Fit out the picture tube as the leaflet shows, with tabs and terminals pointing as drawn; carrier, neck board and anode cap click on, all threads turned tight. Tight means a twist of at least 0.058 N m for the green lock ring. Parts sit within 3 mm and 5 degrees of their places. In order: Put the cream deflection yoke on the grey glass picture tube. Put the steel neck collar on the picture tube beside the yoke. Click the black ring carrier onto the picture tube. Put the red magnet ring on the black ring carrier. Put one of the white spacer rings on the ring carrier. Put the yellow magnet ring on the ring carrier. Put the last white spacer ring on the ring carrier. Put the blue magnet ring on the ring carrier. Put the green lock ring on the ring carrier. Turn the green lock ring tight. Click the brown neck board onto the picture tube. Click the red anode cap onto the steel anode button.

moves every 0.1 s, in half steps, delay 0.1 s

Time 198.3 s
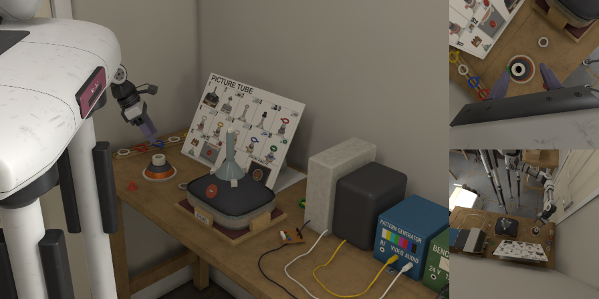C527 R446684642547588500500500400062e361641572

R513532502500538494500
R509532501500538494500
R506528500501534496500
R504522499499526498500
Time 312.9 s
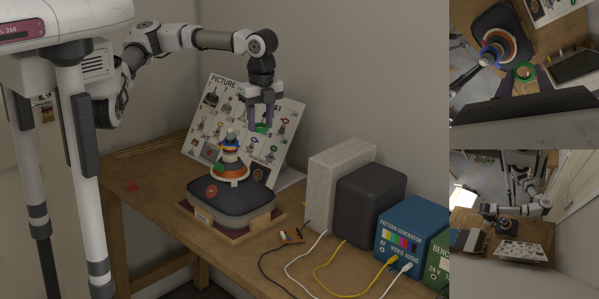C527 R519649588500600500590499544043e441600636

R431486482e437456499
R454504487
R479510492498498501500
hold
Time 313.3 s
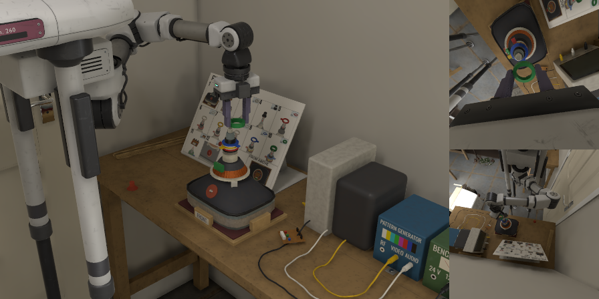C527 R506647584500600500590500544043e432595635

R500500500
hold
hold
R491506519
R484514534
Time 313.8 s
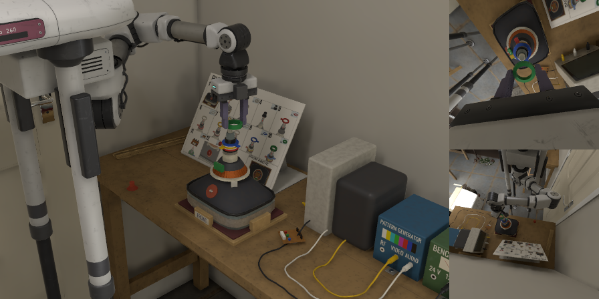C527 R506648585500600500589500545043e430595636

R485528532
R492540515
R499542503
R498534501
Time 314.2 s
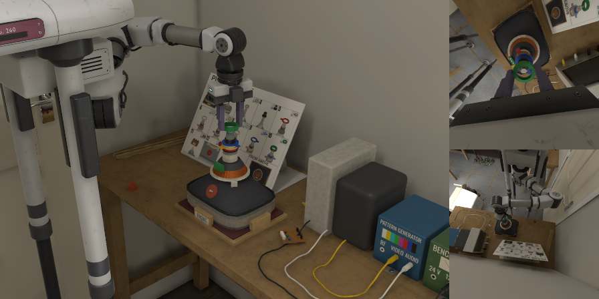C527 R503655589500600500589500545043e426599637

R500524500
R500518500
R500516500
R500512500
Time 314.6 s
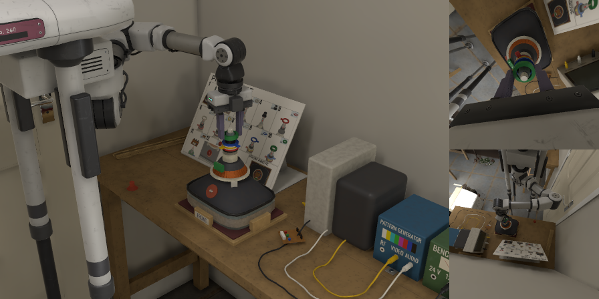C527 R503658589500600500589500545043e426601637

R500508500
hold
hold
hold
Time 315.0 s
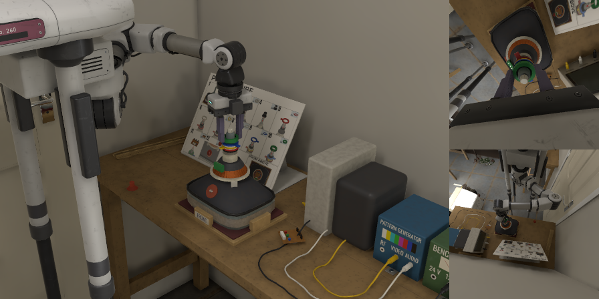C527 R503660589500600500589500545043e426601637

R500500500500522500490
R500500500500550500500e503520503
R500500500500582500500
R501500502500602500500
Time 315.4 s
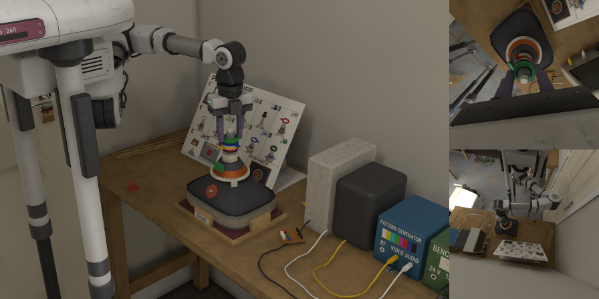C527 R503660589500600500599500516043e427604638

R500500500502614499500
R500500500502616499500
R500500500502618499500e507528502
R500500500501618502500
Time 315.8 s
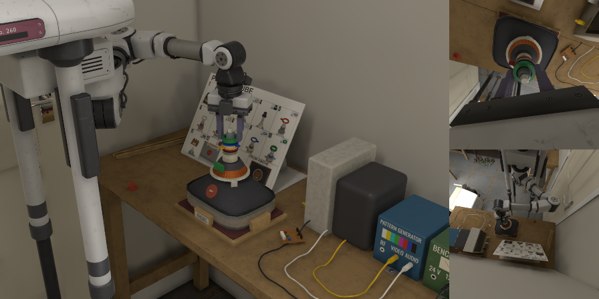C527 R503660589500600500586500449043e427609638

R500500500501618502500
R500500500501616502500
R500500500500616500500
R500500500500618500500e499490498
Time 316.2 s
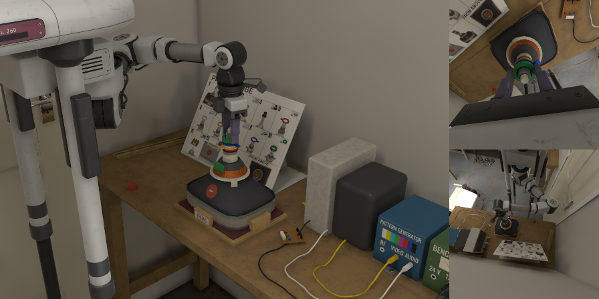C527 R504660589500600500522500402043e429613638

R498500501500618500500
R498500501500618500500
R498500501500618500500
R498500501501618502500e504494499
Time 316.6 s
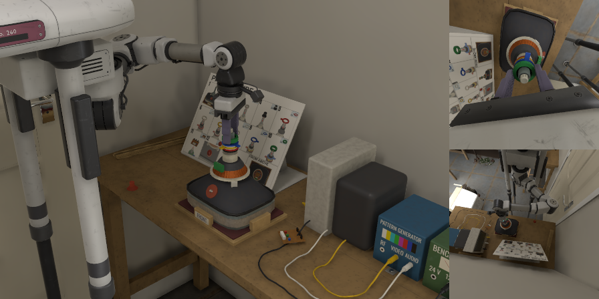C527 R504660589500600499436500424043e428614638

R498500501503618501500e501478497
R499500503503618501500
R499500503500618500500
R499502503501616502500
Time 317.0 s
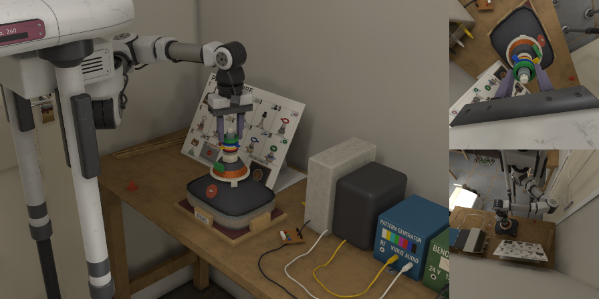C527 R503660589500600500400500495043e428613638

R499502503501616502500e498492501
R499500503503618501500e497480499
R499498503502618499500
R499498504502618499500
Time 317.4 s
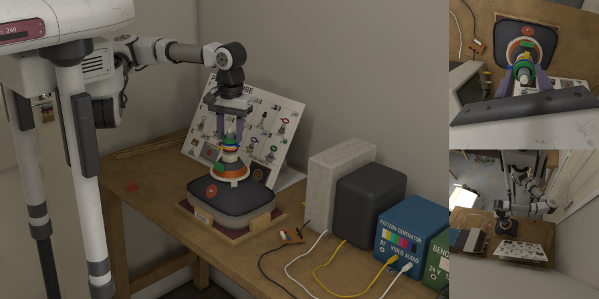C527 R503660589500600500427500569043e428613638

R499498504500618500500e500506500
R499498504502614499500e494484500
R499498504502598499500
R501498504503580501500
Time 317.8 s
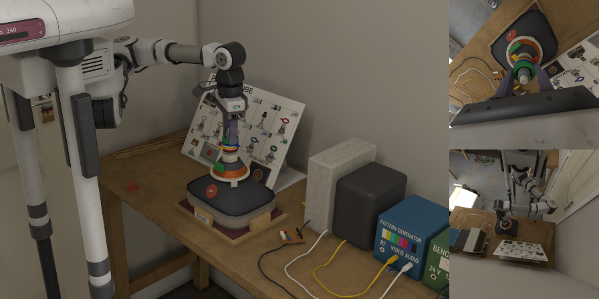C527 R503660589500600500488500599043e428612638

R501498502503554501500
R501498502502532499510
R501498502502514499500
hold
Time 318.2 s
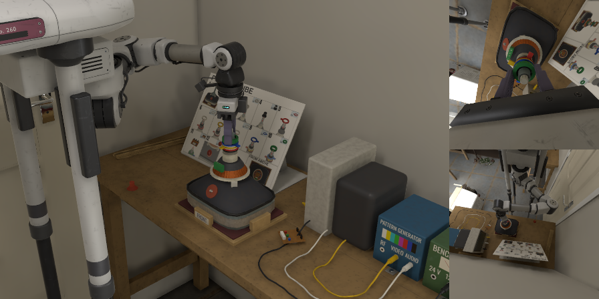C527 R503660589500600500523500597047e428613639

R501498502500500500500
R500500500500492500500
R500500500500454500500
R500500500500412500500
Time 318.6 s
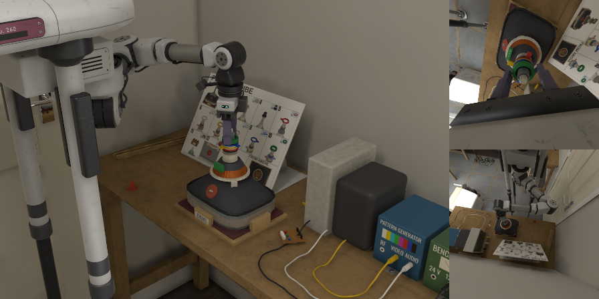C527 R503660589500600500513500599053e428613638

R500500500500386500500
R500500500499380498500
R500500500499380498500
R500500500500382500500
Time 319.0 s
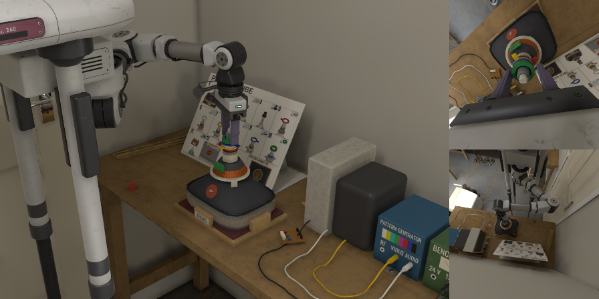C527 R503660589500600500445500584053e427608638

R500500500500382500500
R500500500500380500500
R499500498499380498500
R499498498499380498500
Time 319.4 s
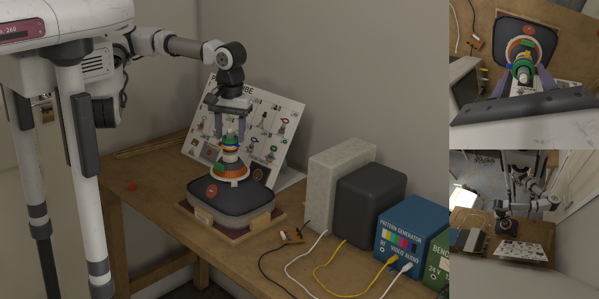C527 R503660589499600501401499517053e427602637

R500498500499382498500
R500498500498382501500
R500500500498380501500
R500500500500380500500
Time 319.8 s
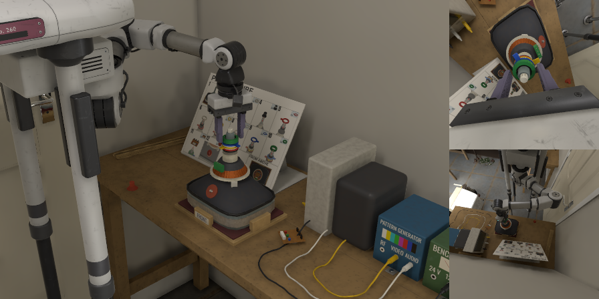C527 R503660589499600500427499431053e426595636

R500500500502380499500
R500500500500382500500
R500500500499382498500e497492497
R500500500499380498500
